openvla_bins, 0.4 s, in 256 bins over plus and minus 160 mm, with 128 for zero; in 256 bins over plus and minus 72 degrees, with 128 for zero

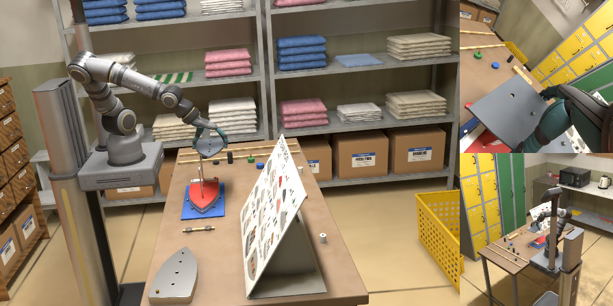R -67 -25 1581, 9 93 36, 100 -9 -2, 81, tips 13 -17 100, 18 94 101, 4 92 104. Base. Camera 728, -9 -93 -36

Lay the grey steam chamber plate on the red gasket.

113 150 115 128 129 128 255 128 128 128 128 128 128 128 128 128 128 128 128
